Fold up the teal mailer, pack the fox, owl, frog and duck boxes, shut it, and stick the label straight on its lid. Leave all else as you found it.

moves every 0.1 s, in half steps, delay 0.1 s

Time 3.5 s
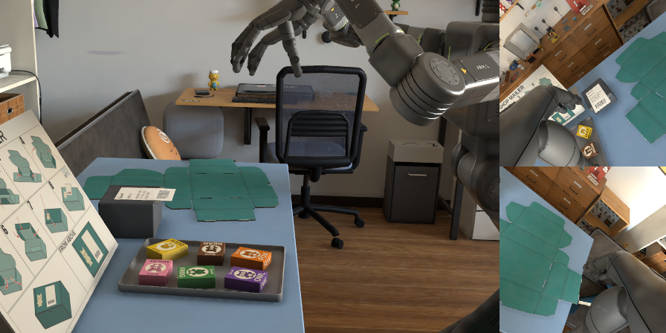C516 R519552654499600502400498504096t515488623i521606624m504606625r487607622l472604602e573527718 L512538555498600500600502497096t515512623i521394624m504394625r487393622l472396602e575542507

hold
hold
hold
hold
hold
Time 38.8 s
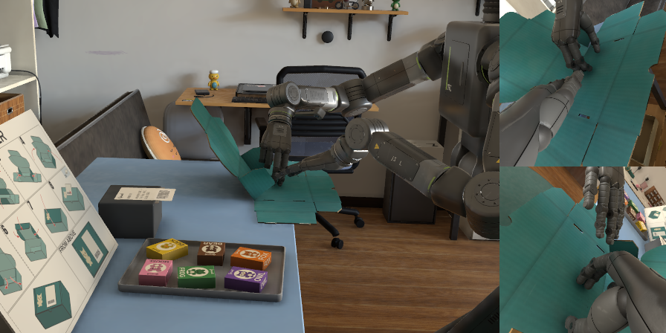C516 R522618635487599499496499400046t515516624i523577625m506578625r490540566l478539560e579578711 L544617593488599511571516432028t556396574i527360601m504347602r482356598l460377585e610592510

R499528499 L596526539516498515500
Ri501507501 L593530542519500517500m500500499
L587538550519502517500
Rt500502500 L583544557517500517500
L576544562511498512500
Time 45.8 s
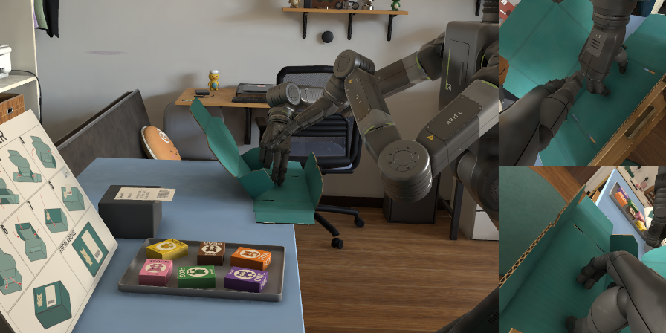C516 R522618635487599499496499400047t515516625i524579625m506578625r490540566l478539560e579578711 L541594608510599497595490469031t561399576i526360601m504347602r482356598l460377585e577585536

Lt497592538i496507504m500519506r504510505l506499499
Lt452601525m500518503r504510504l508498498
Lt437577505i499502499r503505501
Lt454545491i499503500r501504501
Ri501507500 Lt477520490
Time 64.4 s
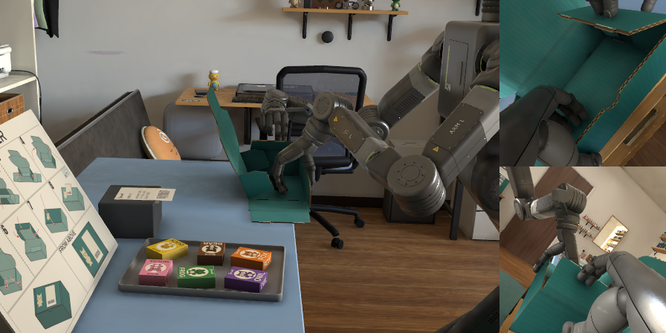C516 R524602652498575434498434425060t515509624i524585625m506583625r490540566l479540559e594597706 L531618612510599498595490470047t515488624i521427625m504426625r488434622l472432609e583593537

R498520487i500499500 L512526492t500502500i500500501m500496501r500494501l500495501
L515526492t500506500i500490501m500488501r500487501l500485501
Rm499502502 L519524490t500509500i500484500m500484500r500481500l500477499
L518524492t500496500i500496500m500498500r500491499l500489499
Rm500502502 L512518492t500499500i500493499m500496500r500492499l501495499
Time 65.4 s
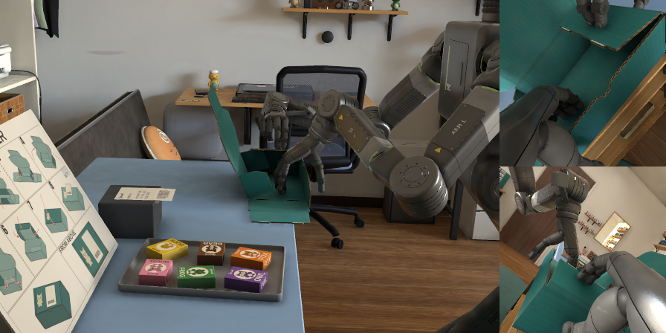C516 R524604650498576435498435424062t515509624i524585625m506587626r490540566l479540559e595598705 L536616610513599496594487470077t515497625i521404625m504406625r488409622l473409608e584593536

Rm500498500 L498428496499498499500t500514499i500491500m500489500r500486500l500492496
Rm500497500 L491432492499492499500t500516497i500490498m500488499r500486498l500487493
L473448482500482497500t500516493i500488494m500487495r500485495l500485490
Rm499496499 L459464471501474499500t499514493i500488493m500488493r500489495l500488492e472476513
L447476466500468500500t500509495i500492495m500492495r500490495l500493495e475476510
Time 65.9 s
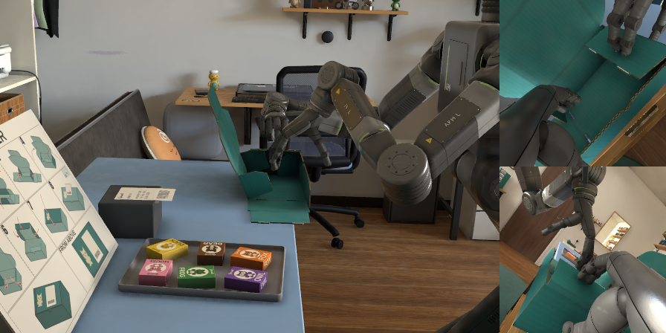C516 R524604650498576436498435424062t515509624i524585625m506587626r490540566l479540559e595598705 L533600608514599497596485478096t515517620i521389621m504388622r488389619l472391599e578587538

Rm500495499 L442476462500464500500l500496497
Ri499499500 L441478464500462500500l499497497
Rm500495500 L445480465500464500500
Rm500494500 L465488477500478500500
L484496488
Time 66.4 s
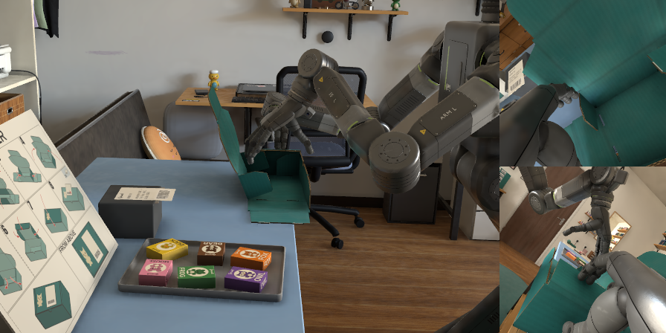C516 R524604650498576436498436424062t515509624i523584625m506587625r490540566l479540559e595598705 L520594600515599502599485508096t515523617i521383618m504382619r488382615l472388597e573582540

hold
Rm500493500
Rm500493499 L499502499
Ri501500500
hold
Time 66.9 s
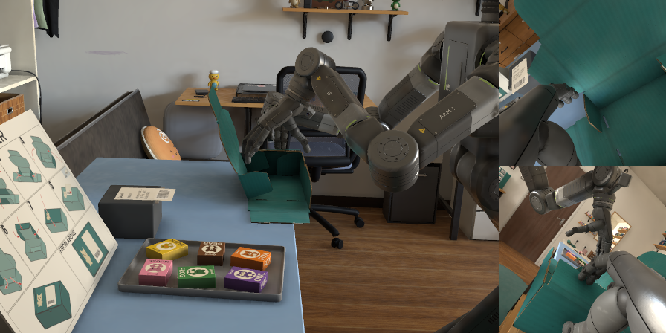C516 R524604650498576435498435424061t515509624i523584625m506586625r490540566l479540559e595598705 L519594599514599502598485509096t515523617i521383618m504382619r488382615l472388597e572581540

L499502499
Rm500493500
hold
hold
L503512497
L508524494500502500500
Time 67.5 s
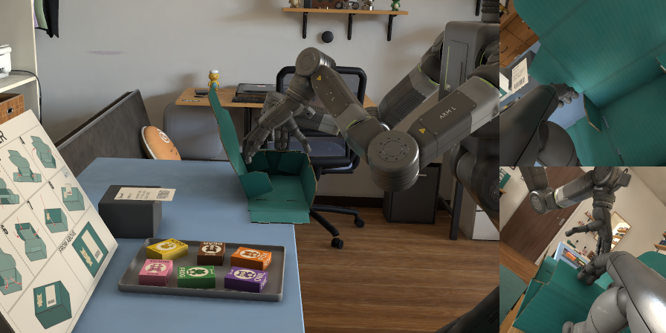C516 R524604649498576435498435424061t515509624i524584625m506585626r490540566l479540559e595598705 L520594599514599502598485509096t515523617i521383618m504382619r488382615l472388597e572581540

L509528492
Rm499493499 L508524494
R499502499 L505522497
R500498497m500493499 L505522497
R500492494m500493499 L503516497
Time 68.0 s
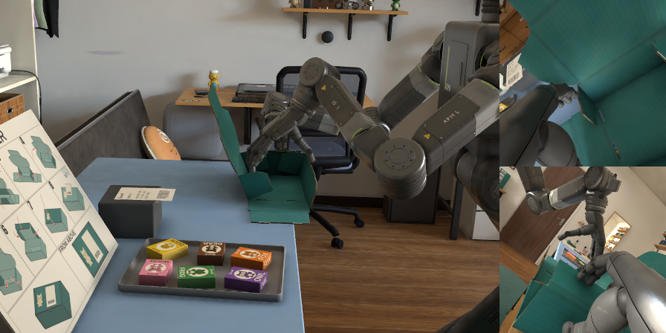C516 R524604649498576436498436424060t515509624i524584625m506584625r490540566l479540559e595598705 L522600598514599501599486508096t515523617i521383618m504382619r488382615l472388597e575584538

R500492494m500495499 L503510497
R500494497 L510510498
Rm501500500 L520512499
R499502499m501501501 L525516498
Rm501502501 L524518497
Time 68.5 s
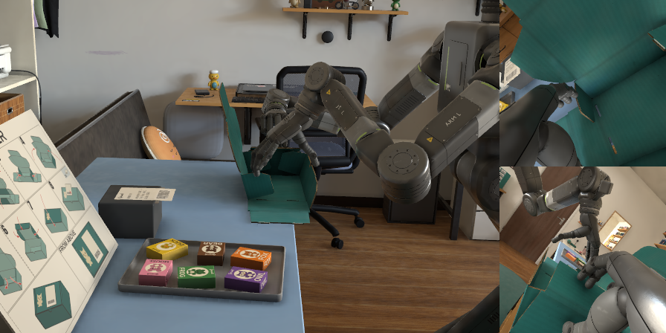C516 R524602649498577436498436423058t515509624i524584625m506579624r490540566l479540559e595598705 L525602598513599502599486508096t515523617i521382617m504382619r488382615l472388597e577586537

Rm500503501 L521520497
Rm500503501 L520524499499500499500i501503502
R497506497m500504500 L513530498498500509500
R497508497 L508534497498500520500i501505502
R496510496m500503500 L504536496497500527500
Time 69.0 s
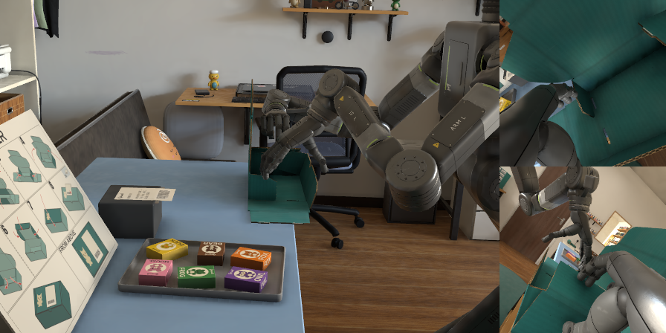C516 R524603649498577436498436423060t515509624i524584625m506583625r490540566l479540559e595598705 L530605599505600501599495509096t515523617i521381617m504382619r488382615l472388597e581589535

R496510496 L503536497497500527500t500498501i500507504m500503502r500503502l500508505
R497510497 L500534497495500527500t500491505i500512507m500509505r500509505l500509506
R497510497 L500532497496500526500t500488506i500514508m500512506r500513506
R497508497 L497524497498500514500i500512506m500505503r500505503l499500500e511506496
L494516498t500501500i500512506m500504502r500504502
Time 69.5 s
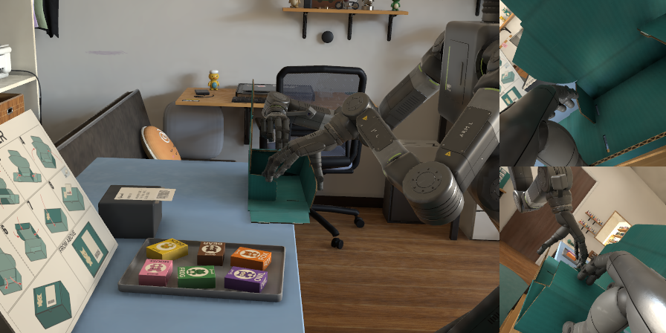C516 R524605649498577436498436423061t515509624i524585625m506586625r490540566l479540559e595598705 L530610598477597499597523508096t515515622i521383619m504392624r488392620l473400604e589594529

R496504499i499500500 L490508496t500500499i500510505m500499500r500504501l499498499
Rm500499501 L489506498t500496501i500511505m500501500
L487506497t500491503i501512505m500502501r500501500l499497499
L488508495t500493502i501510504m500502501r500502500l500499500
Rm499498500 L491510495
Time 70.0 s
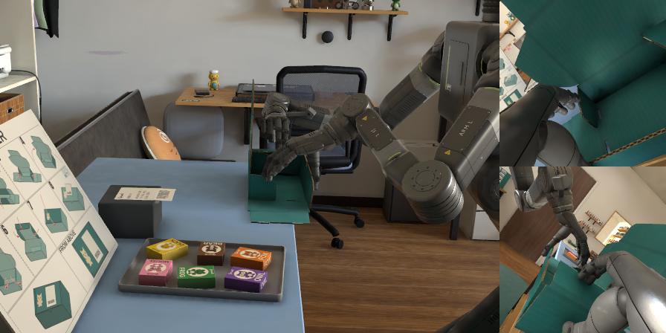C516 R524605649498577436498436423062t515509624i523585625m507586626r490540566l479540559e595598705 L528609598475597499597525508096t515510623i520390623m504394625r488396621l472398604e589593529

L493510496t500497501i500507503m500501500r500503500l500502501
Rm499497499 Lt500492502i500512503m500507500r500506500l500504502
L493512496t500493502m500506500r500506500l500503502
Lt500496501i501509502
Lt500499500
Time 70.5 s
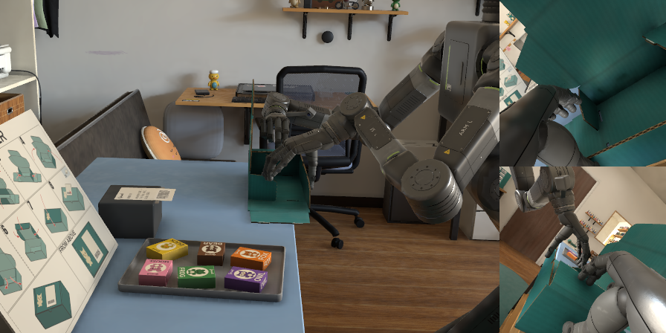C516 R524605649498577436498436423061t515509624i523585625m506585625r490540566l479540559e595598705 L527608598476597499597524508093t515506625i520394624m504400625r488403621l472403606e588593529

Rm500497500 Lt500500501i501507502m500499500
Rm501498500
R496500496506502500500m501499500 Lt500500501i500506502
R495498493514500499500t500505500i500498500m500498500
R495498490523500499500t500508500i500496500m500496500r500501498l500500498 Lt500501500
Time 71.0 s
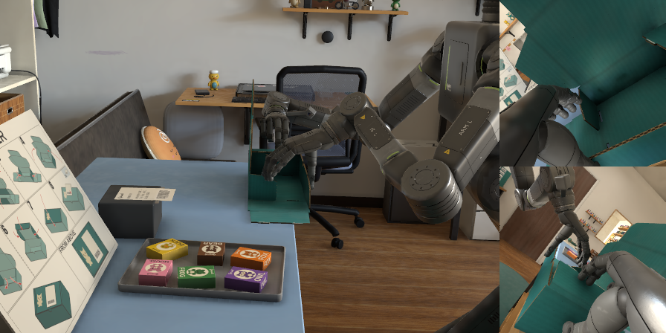C516 R524605649497578438497438422061t515509624i523585625m506585625r490540566l479540559e595598705 L527608598476597499597524508095t515507624i521394623m504400625r488404621l472403606e588593529

R496504489528500498500t500509500i500496500m500496500r500500497
R496508489533500499500t500509499i500495499m500494499r500500497l500500497
R496510489533500499500t500506500i500496500m500495500r500500497 Lm500499500
R495510488531500498500t500506499i500496500m500495500l500500498
R495510488531500498500r500501498l500501498
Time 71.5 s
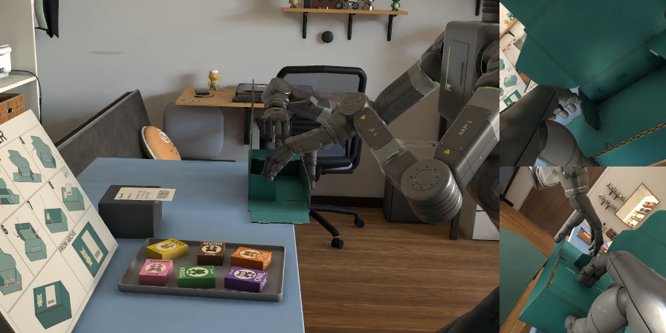C516 R524606648498591459497459409048t515516624i523579625m506580625r490540562l479540556e591594707 L527608598476597499597524508096t515509624i520394623m504399625r488404621l472403606e588593529

R496510486533500499500t500506499i500498500m500496500
R496512486533500499500m500498500r500501499
R498512487528500498500t500506500i500499500
R496512489520500499500
R498512493514500499500t500507499i500499500
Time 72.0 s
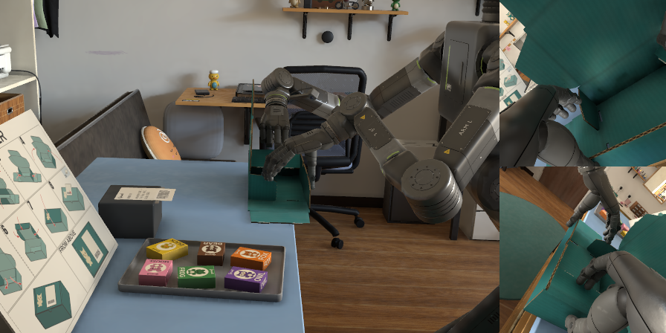C516 R524608647499599485496485401044t515517624i523576625m506577625r490541560l478541554e586590707 L527608598476597499597524508096t515509624i520394623m504399625r488404621l472403606e588593529

R497510497514498499500t500509499i500498500m500499500r500500499
R496508499513498498500t500512499i500496500m500496500l500500499
R496508499513500498500i500495499m500495499r500501498l500500498
R497508500513500498500t500512498i500494499m500493499l500501498
R497508500513500501500t500512498i500494499m500493499r500501498
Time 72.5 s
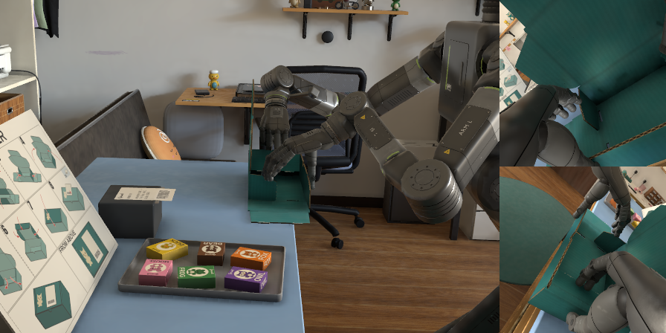C516 R524609648500600497496497400037t515521624i523573625m507575625r490542558l478541553e583587706 L527608598476597499597524508096t515509624i520394623m504399625r488404621l472403606e588593529

R497508500513500501500l500501499
R497506500513500498500t500511498i500496499m499495499r499501498
R497506500513500498500i500496499m499495499
R497504500511500499500t501509498i500496500
R499504501508500499500i499496500m500495499l501500499
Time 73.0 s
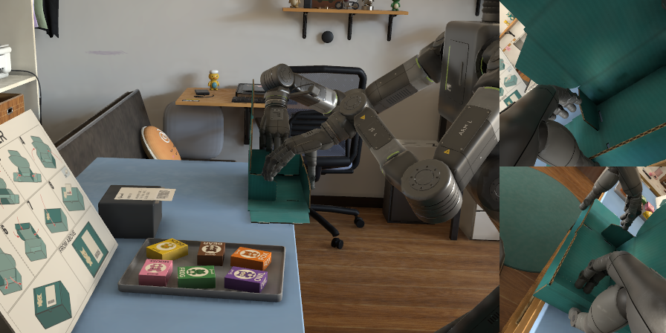C516 R524610649500600508496508400026t515528623i524568624m506569624r489543556l478542551e581585706 L527608598476597499597524508096t515509624i520394623m504399625r488404621l472403606e588593529

R497502503t501508499i499496500
Ri499496499m500496499
Rt501507499i500495499m500496499
Ri500495499m500495499
Rt500507498i500495499
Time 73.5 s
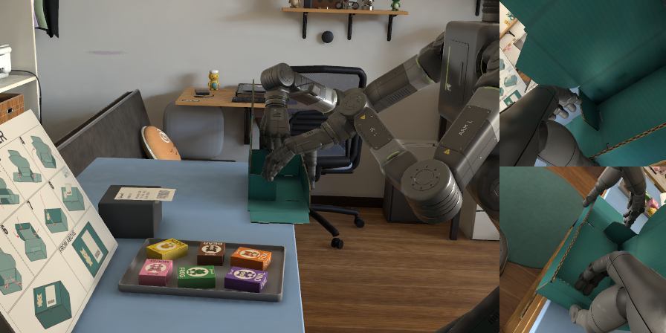C516 R524610650500599511496511401019t516531623i523565624m506566624r489543556l478542551e581585706 L527608598476597499597524508096t515509624i520394623m504399625r488404621l472403606e588593529

Rt500508498
Rt501512497i499494499m500495499l500500501
R496504502t502522492i499489497m500490497r500500501 Li501506502
R496504504t503523491l500499501
R497502503492500501500t502523491i499489496m499490496
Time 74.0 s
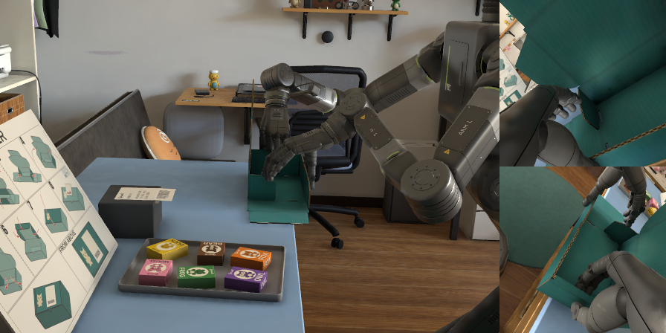C516 R524610651500599511496511401007t516538622i523559624m506560623r489543556l478542551e581585706 L527608598476597499597524508096t515509624i521393623m504399625r488404621l472403606e588593529

R499500501482500500500i498488496m499490496
R497500503476500500500t502520492m499489496
R496502502475500502500t502521491i498486495m500487495
R496502502475500502500t503523490i498484494m500486494
R496502502476500500500t503524489i498483494m499485493
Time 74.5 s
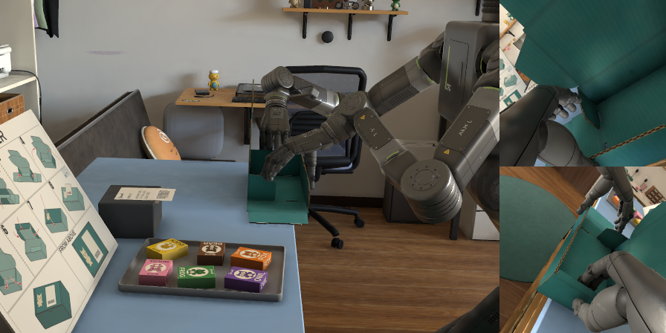C516 R524610651499600494496494400004t516540622i523559624m507559624r490543557l478541552e585587708 L527608598476597499597524508096t515509624i521393623m504399625r488404621l472403606e588593529

R497502500476500500500t503525488i497483493m498484492
R497502500476500500500
Rt503527487i497482492m499483491r500500499l501501499
R496502499494500500500 Lt500501500i500504502m500497500r500491500l500493497
hold
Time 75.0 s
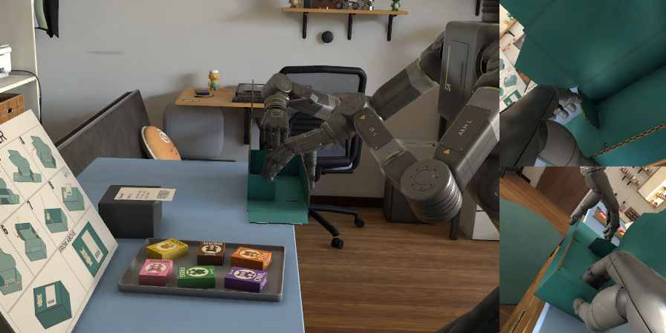C516 R524610652499597477497477403003t514541622i523558625m502559625r490543557l478542551e589591709 L527608598476597499597524508096t515509624i521392623m504399625r488403622l472403606e588593529

Li500504502
Rm505482490 Lt500501500
Li500506502
R496508496503500500500t503519492i498486494m504486492 Li500506502
R498514496506500500500t500514495i498488495m500489494 Li500507503
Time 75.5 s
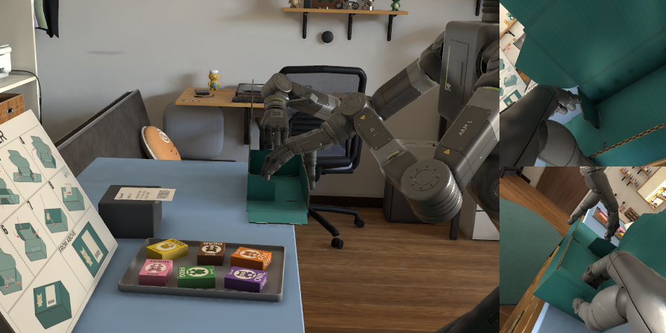C516 R524610652499597477497477403003t516541622i524558625m506559625r490543556l478542551e589591709 L527608598476597499597524508096t515510624i521393623m504396625r488395622l472397603e588593529

R498520496508500499500t499511497i498490496m499491495
R498528496510500498500t499509497 Li501507502
R498532496t499508497m499493496
R499532499505500497500t500509497i498493497m500495498 Li501509503
R499534499t502511496i499496499 Li500511504
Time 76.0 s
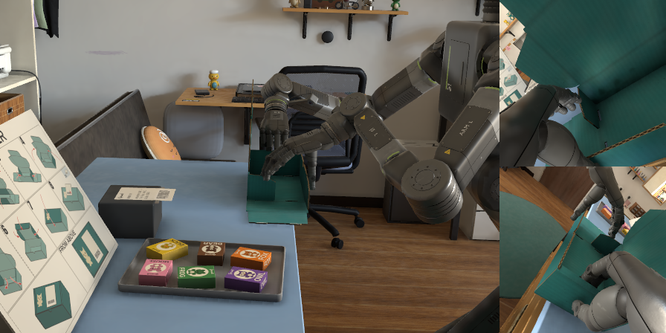C516 R524612651498598482497482402004t515538623i524557624m506557623r490543556l478542551e588591709 L527608598476597499597524508096t515510624i521392623m504396625r488395622l472397603e588593529

R499538501m500496499 Li500512504
R499542501
R500546500t501510497
R500546500 Li500511503
R500546500
